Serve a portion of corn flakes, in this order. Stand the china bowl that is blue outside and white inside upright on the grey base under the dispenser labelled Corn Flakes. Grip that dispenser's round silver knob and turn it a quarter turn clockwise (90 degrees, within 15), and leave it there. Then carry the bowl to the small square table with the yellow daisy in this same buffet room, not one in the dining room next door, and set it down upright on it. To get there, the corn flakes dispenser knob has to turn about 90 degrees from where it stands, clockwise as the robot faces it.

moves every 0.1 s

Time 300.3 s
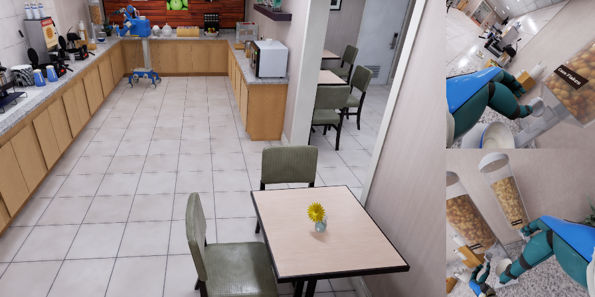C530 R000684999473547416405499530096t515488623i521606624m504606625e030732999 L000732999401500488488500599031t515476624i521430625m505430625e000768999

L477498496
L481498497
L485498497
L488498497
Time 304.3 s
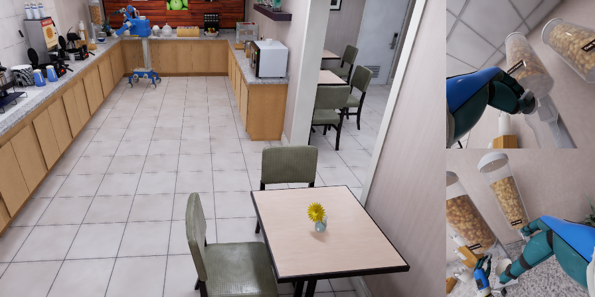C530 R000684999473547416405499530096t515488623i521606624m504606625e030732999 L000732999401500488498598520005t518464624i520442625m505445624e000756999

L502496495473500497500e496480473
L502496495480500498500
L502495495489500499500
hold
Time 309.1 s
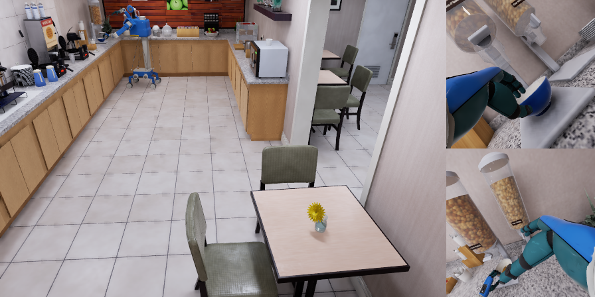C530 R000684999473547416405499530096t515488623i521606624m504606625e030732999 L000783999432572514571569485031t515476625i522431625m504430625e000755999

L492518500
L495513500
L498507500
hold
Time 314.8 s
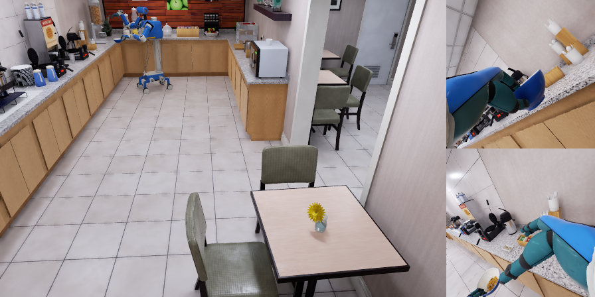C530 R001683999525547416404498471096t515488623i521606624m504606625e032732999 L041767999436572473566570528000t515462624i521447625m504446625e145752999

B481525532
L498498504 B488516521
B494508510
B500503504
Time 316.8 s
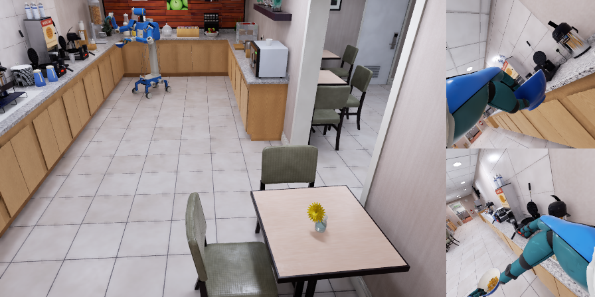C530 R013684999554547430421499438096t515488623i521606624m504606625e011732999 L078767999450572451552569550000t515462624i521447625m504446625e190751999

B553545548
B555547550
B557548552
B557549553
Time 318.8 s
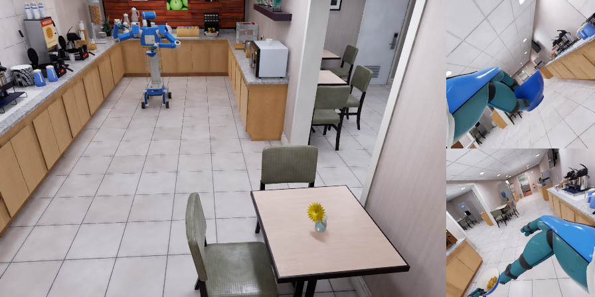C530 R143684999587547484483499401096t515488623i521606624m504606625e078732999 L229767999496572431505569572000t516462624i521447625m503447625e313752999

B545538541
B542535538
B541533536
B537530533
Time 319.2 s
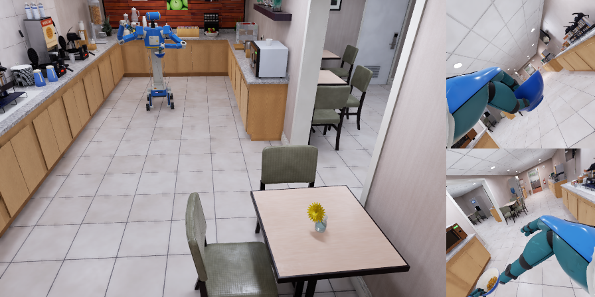C530 R176684999588547494494499400096t515488623i521606624m504606625e102732999 L261767999503572431497569572000t516462624i521447625m503447624e336752999

B534528531
B530525528
Lt502482493m501505498 B528523525
B524520522
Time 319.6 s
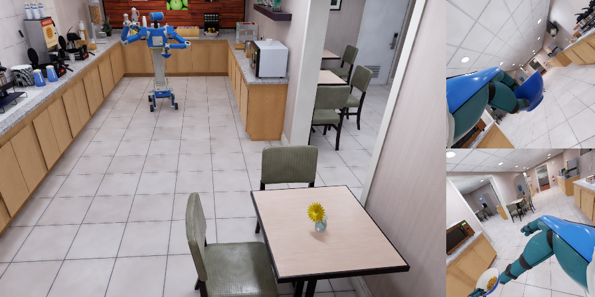C530 R201684999588547501502499400096t515488623i521606624m504606625e122732999 L284767999509572431491569571000t516462624i521447625m503447625e352752999

B521516519
B517513515
B513510511
B509507508
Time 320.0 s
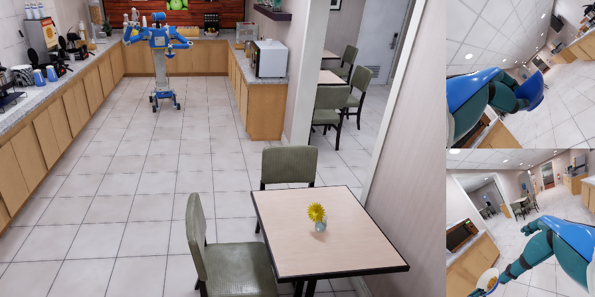C530 R216684999588547506507499400096t515488623i521606624m504606625e134732999 L299767999512572432487569571000t516462624i521447625m504447625e361752999

B506504505
hold
B503500500
B508500500
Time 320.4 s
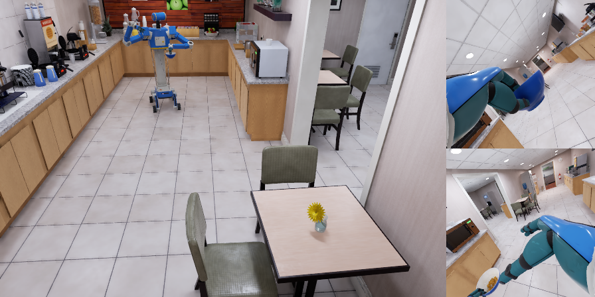C530 R218684999588547506508499400096t515488623i521606624m504606625e137732999 L300767999513572432487569571000t516462624i521447625m504447625e363752999

B514500500
B519500500
B524500500
B529500500
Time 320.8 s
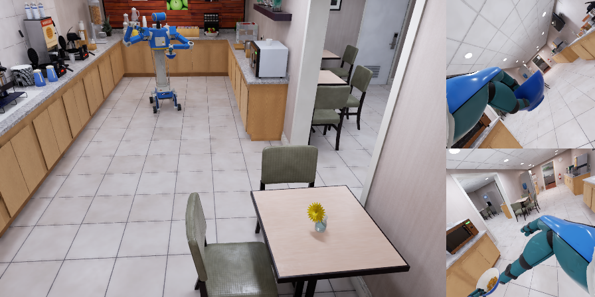C530 R220684999588547506508499400096t515488623i521606624m504606625e139732999 L303767999513572432487569571000t516462624i521447625m504447625e365752999

B534500500
B538500500
B542500500
B548500500
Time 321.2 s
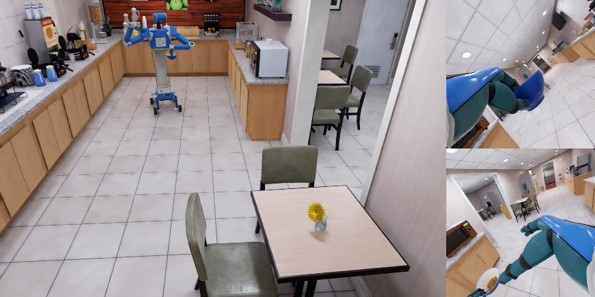C530 R225684999588547506508498400096t515488623i521606624m504606625e144732999 L308767999513572432487570571000t516462624i521447625m504447625e370752999

Lt501482493m501506497 B551500500
B556500500
B560500500
B562500500
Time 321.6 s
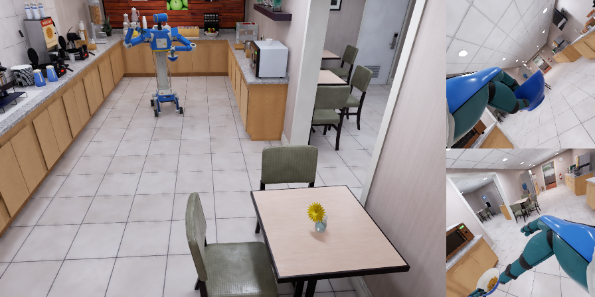C530 R233684999588547506508499400096t515488623i521606624m504606625e151732999 L315767999513572432487569571000t516462624i521447625m505447625e377752999

B565500500
B568500500
B571500500
B572500500
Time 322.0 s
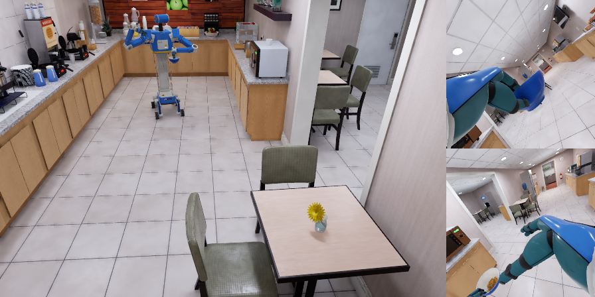C530 R241684999588547506508499400096t515488623i521606624m504606625e160732999 L323767999513572432487569571000t516462624i521447625m505447625e386752999

B576500500
Lm500507496 B577500500
B579500500
B578500500
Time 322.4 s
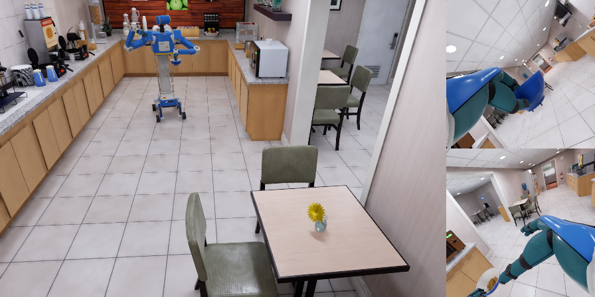C530 R252684999588547506508499400096t515488623i521606624m504606625e170732999 L335767999513572432487569571000t516462624i521447625m505447625e396752999

B580500500
B579500500
B580500500
B579500500
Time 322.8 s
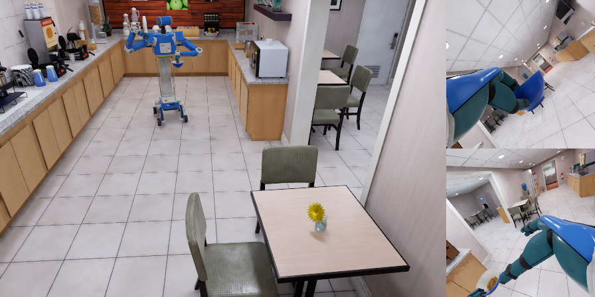C530 R261684999588547506508499400096t515488623i521606624m504606625e181732999 L344767999513572432487570571000t516462624i521447625m505447625e407752999

B578500500
B577500500
B574499500
B572499500
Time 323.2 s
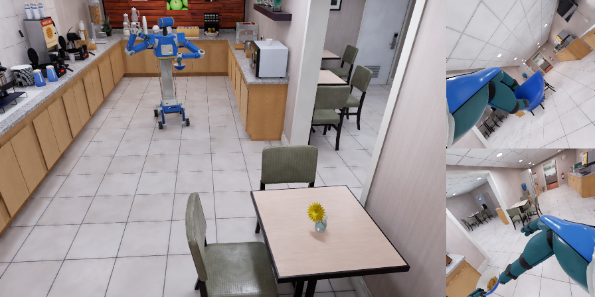C530 R273684999588547506508499400096t515488623i521606624m504606625e191732999 L355767999513572432487569571000t516462624i521447625m505447625e417752999

B571500500
B569500499
B566500499
B563500500
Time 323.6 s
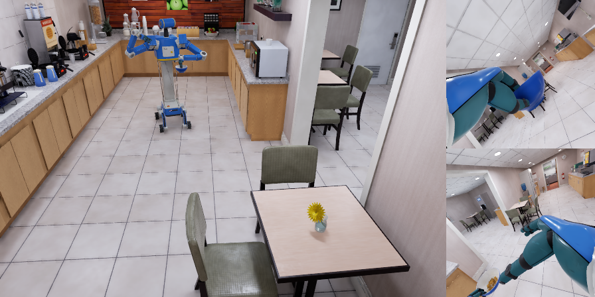C530 R282684999588547506508499400096t515488623i521606624m504606625e200732999 L364767999513572432487569571000t516462624i521447625m505447625e426752999

B560500500
B556500500
B552500500
B548500500
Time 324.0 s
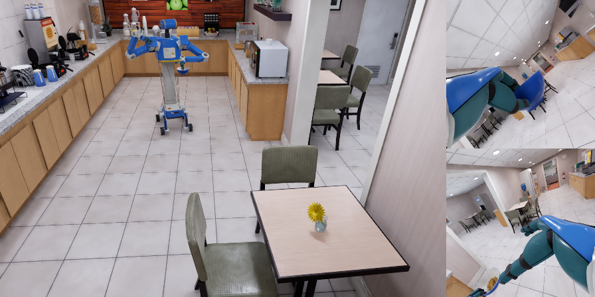C530 R289684999588547506508499400096t515488623i521606624m504606625e207732999 L371767999513572432487569571000t516462624i521447625m505447625e434752999

B544500500
B540500500
B535500500
B529500500
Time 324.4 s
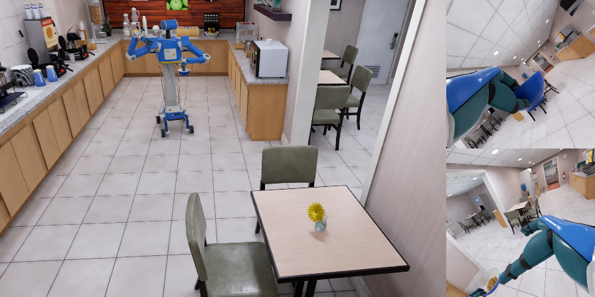C530 R294684999588547506508499400096t515488623i521606624m504606625e213732999 L376767999513572432487569571000t516462624i521447625m505447625e439752999

B525500500
B520500500
B515500500
B510500500
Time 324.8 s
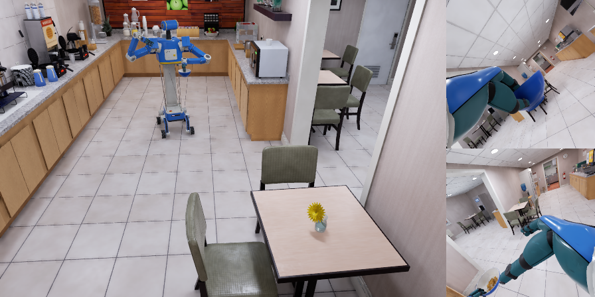C530 R296684999588547506508499400096t515488623i521606624m504606625e215732999 L379767999513572432487569571000t516462624i521447625m505447625e442752999

hold
B503500500
B506500500
B511500500
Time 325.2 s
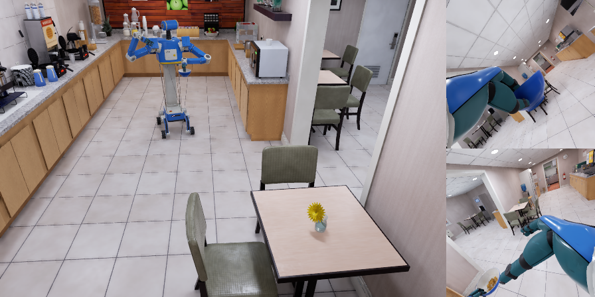C530 R297683999588547506508498400096t515488623i521606624m504606625e216732999 L379766999513572431487570571000t516462624i521447625m505447625e442752999

B516500500
B521500500
B526500500
B531500500
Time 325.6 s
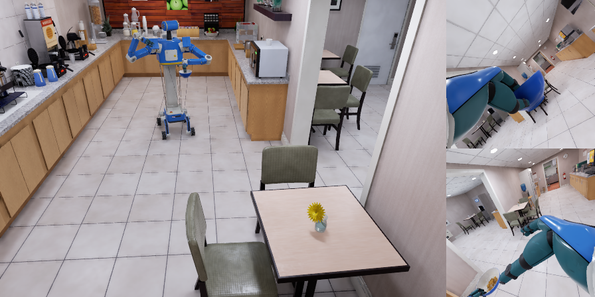C530 R300684999588547506508499400096t515488623i521606624m504606625e219732999 L382767999513572432487569571000t516462624i521447625m505447625e445752999

B536500500
B540500500
B545500500
B549500500
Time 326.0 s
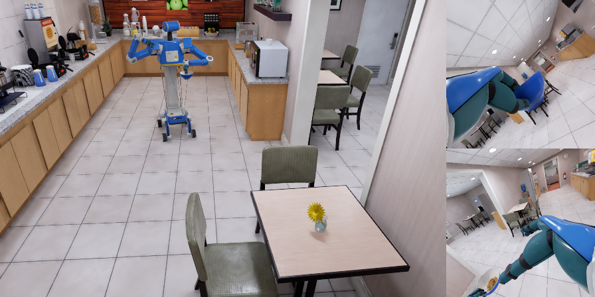C530 R305684999588547506508498400096t515488623i521606624m504606625e224732999 L387767999513572432487570571000t516462624i521447625m505447625e450752999

B554500500
B557500500
B560500501
B565500501
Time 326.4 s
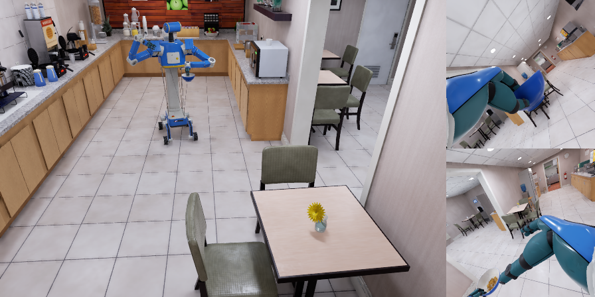C530 R312684999588547506508498400096t515488623i521606624m504606625e232732999 L394767999513572432487570571000t516462624i521447625m505447625e458752999

B567500500
B570500500
B571501500
B573500500
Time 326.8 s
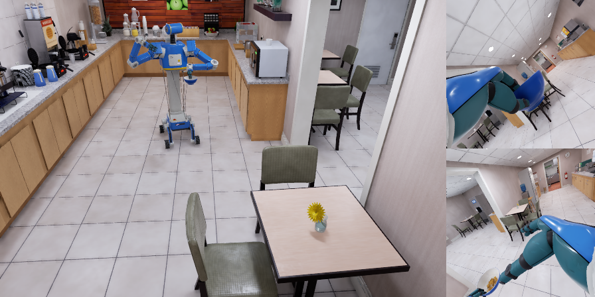C530 R323684999588547506508499400096t515488623i521606624m504606625e241732999 L405767999513572432487569571000t516462624i521447625m505447625e467752999

B575500500
B578500500
B579500500
B580500500
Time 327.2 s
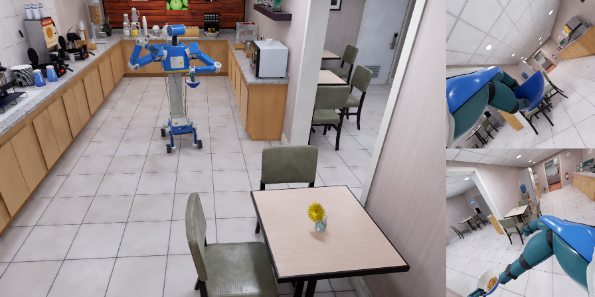C530 R332684999588547506508498400096t515488623i521606624m504606625e251732999 L414767999513572432487570571000t516462624i521447625m505447625e477752999

B579500500
B580500500
B578500500
B579500500
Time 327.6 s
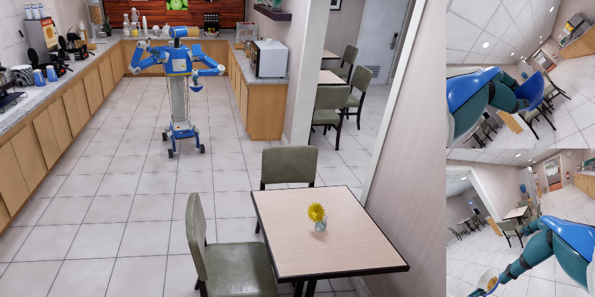C530 R343684999588547506508499400096t515488623i521606624m504606625e261732999 L426767999513572432487569571000t516462624i521447625m505447625e488752999

B578500500
B576500500
B574500500
B573500500
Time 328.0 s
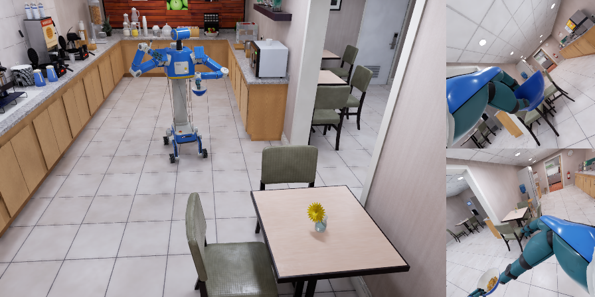C530 R354684973588547506508499400096t515488623i521606624m504606625e272732999 L436767996513572432487569571000t516462624i521447625m505447625e498752999

B570500500
B568500500
B566500500
B563500500
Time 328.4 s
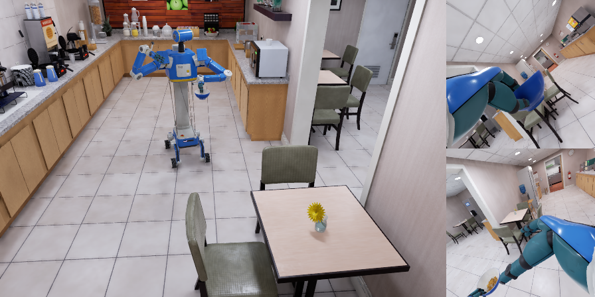C530 R363684947588547506508499400096t515488623i521606624m504606625e281732999 L445767970513572432487569571000t516462624i521447625m505447625e507752999

B558500500
B555500501
B551500501
B546500500
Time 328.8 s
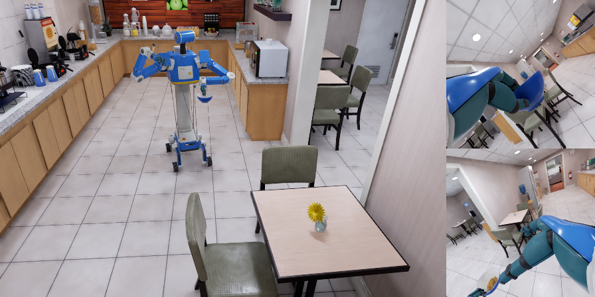C530 R370684925588547506508499400096t515488623i521606624m504606625e288732979 L452767949513572432487569571000t516462624i521447625m505447625e514752999

B542500500
B537500500
B534500500
B528500500
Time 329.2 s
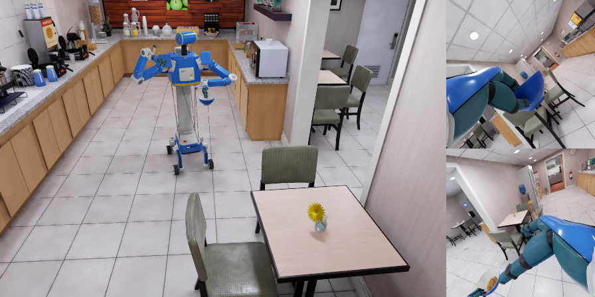C530 R375684911588547506508499400096t515488623i521606624m504606625e293732964 L457767935513572432487569571000t516462624i521447625m505447625e519752999

B523500500
B518500500
B513500500
B507500500
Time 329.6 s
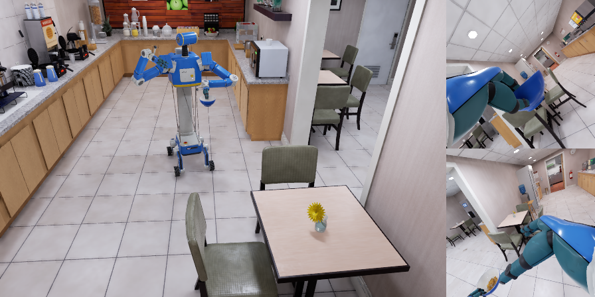C530 R377684905588547506508499400096t515488623i521606624m504606625e296732956 L459767928513572432487569571000t516462624i521447625m505447625e522752999

Lt502481492m500506497
hold
hold
hold
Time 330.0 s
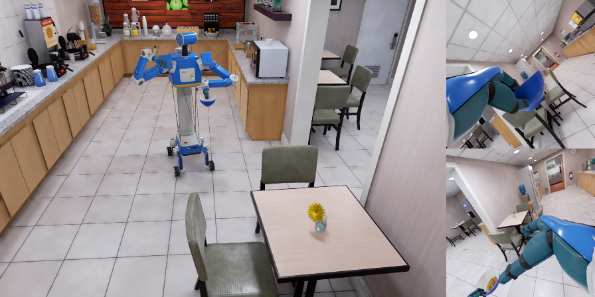C530 R377684905588547506508499400096t515488623i521606624m504606625e296732955 L459767928513572432487570571000t516462624i521447625m504447625e522752999

hold
hold
B501500500
B504499500
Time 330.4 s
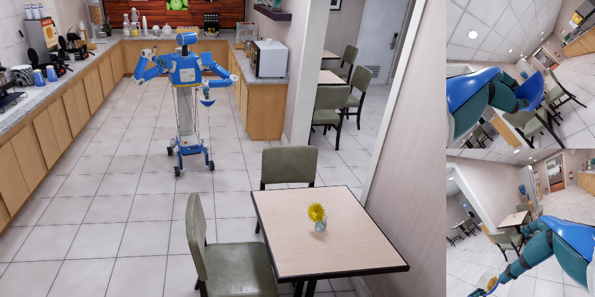C530 R377684905588547506508499400096t515488623i521606624m504606625e296732955 L459767928513572432487569571000t516462624i521447625m504447625e522752999

B509498500
B513497500
B517497500
B521496501
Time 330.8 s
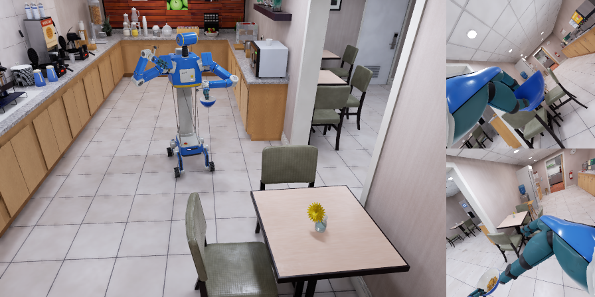C530 R378684899588547506508499400096t515488623i521606624m504606625e297732950 L460767922513572432487569571000t516462624i521447625m504447625e523752999

B526495501
B530494501
B533494500
B537493500
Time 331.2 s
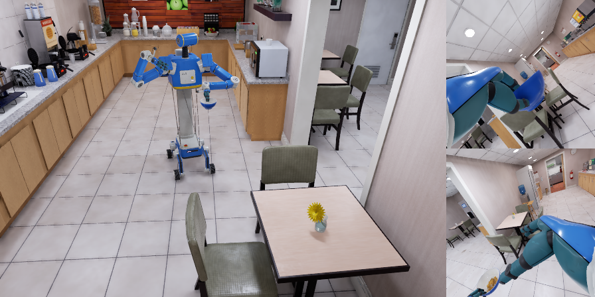C530 R380684888588547506508499400096t515488623i521606624m504606625e299732938 L462767912513572432487569571000t516462624i521447625m504447625e524752999

B541492501
B544491501
B547491501
B551490501
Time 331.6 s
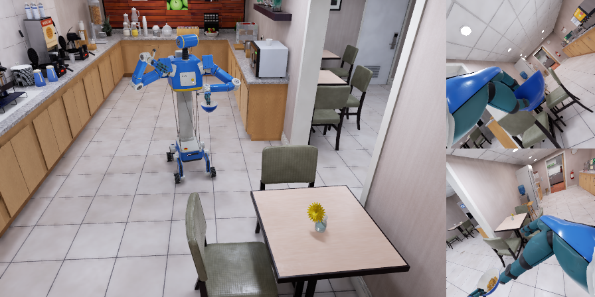C530 R382684870588547507508499400096t515488623i521606624m504606625e301732920 L465767894513572432487569571000t516462624i521447625m504447625e527752988

B555489501
B557489501
B561488501
B563488501
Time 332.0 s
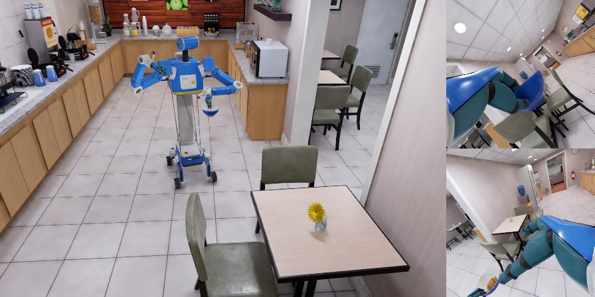C530 R387684843588547507509498400096t515488623i521606624m504606625e305732896 L469767867513572432486570571000t516462624i521447625m504447625e530752965

B566487502
B568487502
B571486501
B571486501
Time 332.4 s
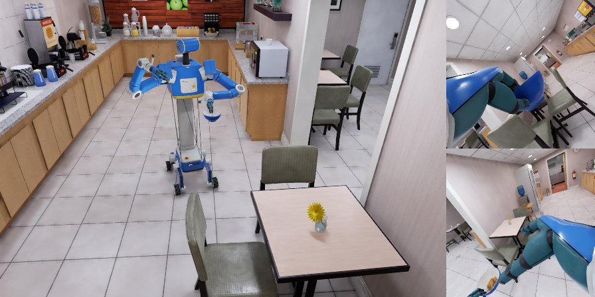C530 R391684815588547507509499400096t515488623i521606624m504606625e309732868 L473767839514572432486570571000t516462624i521447625m504447625e535752938

B574485502
B574485502
B577485501
B577485501
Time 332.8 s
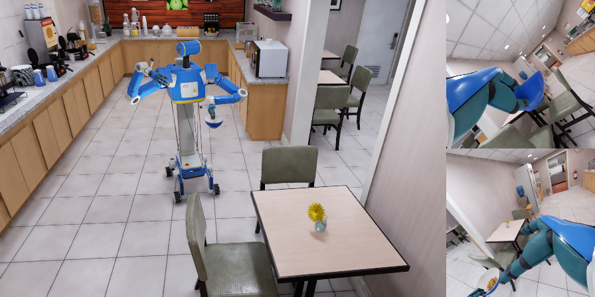C530 R396684787588547508509499400096t515488623i521606624m504606625e314732837 L478767812514572432486569571000t516462624i521447625m504447625e539752907

B578485502
B579485502
B579485501
B579484501
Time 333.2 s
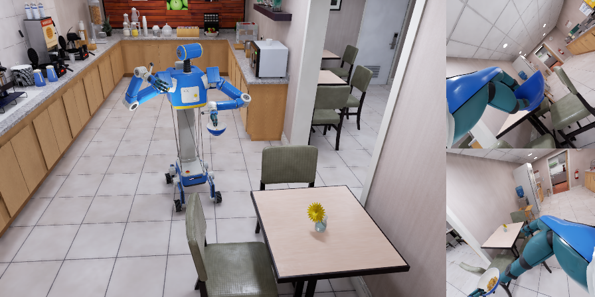C530 R402684751588547508510499401096t515488623i521606624m504606625e320732804 L484767776514572432485569570000t516462624i521447625m504447625e544752875

B579484502
B579485502
B578485501
B578485501
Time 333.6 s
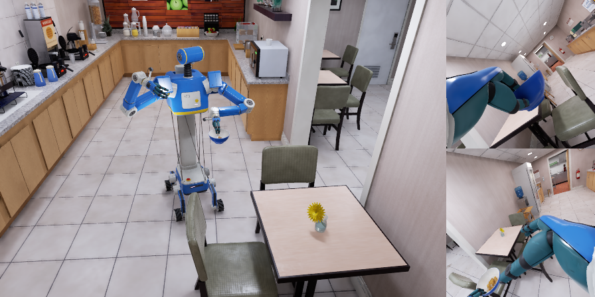C530 R408684718588547508510499401096t515488623i521606624m504606625e325732771 L490767743515572432485569570000t516462624i521447625m504447625e550752843

B576485502
B574485502
B574485501
B573486501
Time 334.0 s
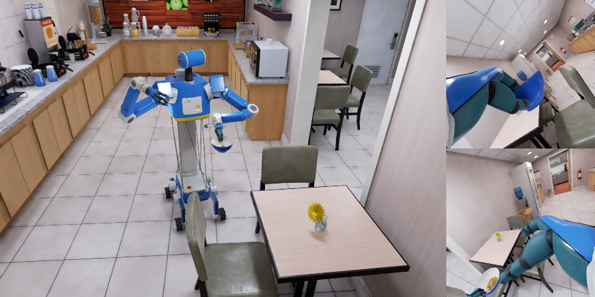C530 R414684687588547509511499401096t515488623i521606624m504606625e331732739 L495767713515572432485569570000t516462624i521447625m504447625e555752812

B569487502
B567487502
B565487501
B563488501
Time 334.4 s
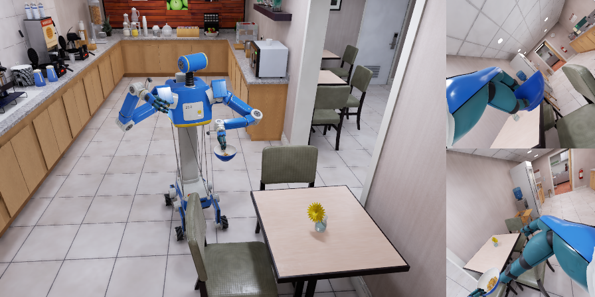C530 R419684659588547509511499401096t515488623i521606624m504606625e336732711 L500767685515572432485569570000t516462624i521447625m504447625e560752785

B561488501
B557489501
B553489501
B551490501
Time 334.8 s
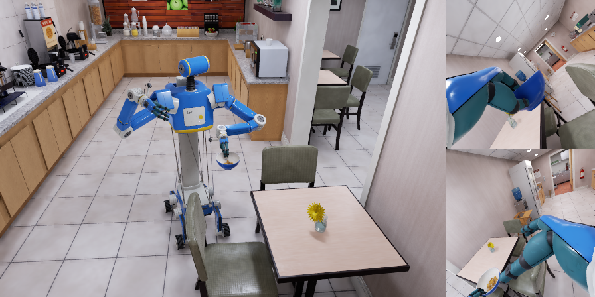C530 R423684635588547510512499401096t515488623i521606624m504606625e340732686 L505767662515572432484569570000t516462624i521447625m504447625e564752761

B548491501
B544492501
B541492501
B537492501
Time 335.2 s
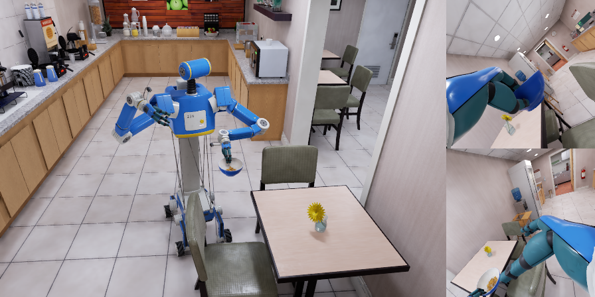C530 R427684618588547510512499401096t515488623i521606624m504606625e344732667 L508767644516572432484569570000t516462624i521447625m504447625e567752743

B533493501
B528494500
B525495500
B522496500
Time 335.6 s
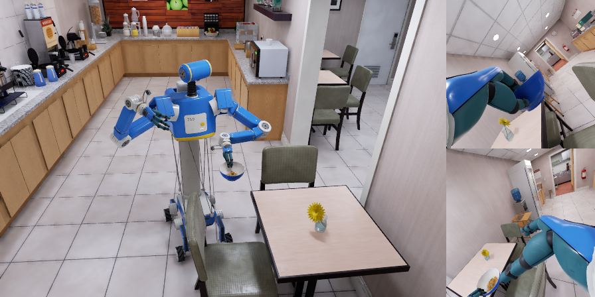C530 R429684606588547510512499401096t515488623i521606624m504606625e346732655 L510767633516572432484569570000t516462624i521447625m504447625e569752731

B517497501
B512498500
B508498500
B504499500
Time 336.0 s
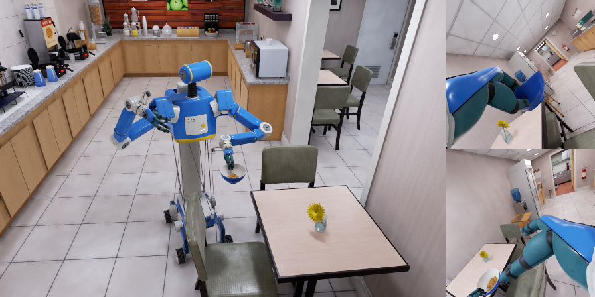C530 R430684601588547510512499401096t515488623i521606624m504606625e347732649 L511767628516572432484569570000t516462624i521447625m504447625e570752725

hold
hold
hold
hold
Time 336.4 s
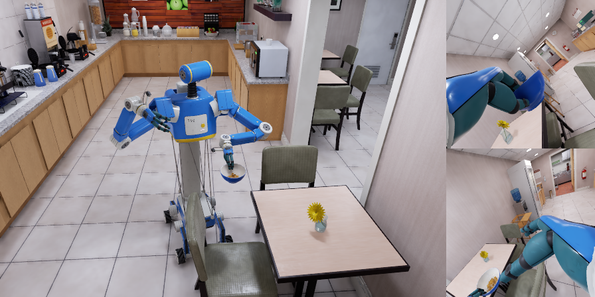C530 R430684601588547510512499401096t515488623i521606624m504606625e347732649 L511767628516572432484569570000t516462624i521447625m504447625e570752725

hold
hold
hold
L508502502499499500500
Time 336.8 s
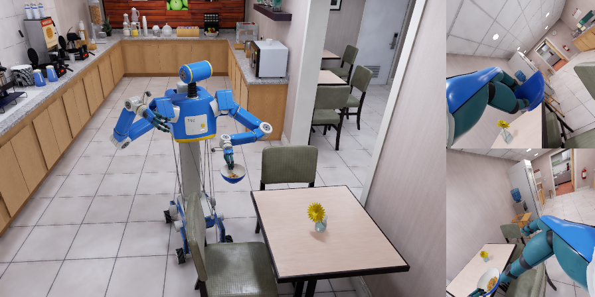C530 R430684601588547510512499401096t515488623i521606624m504606625e347732649 L511767628516572432484569570000t516462624i521447625m504447625e570752725

L517507503499497500500
L529514504499495500500
L536518504498494500500e507497521
L543523504498493499500
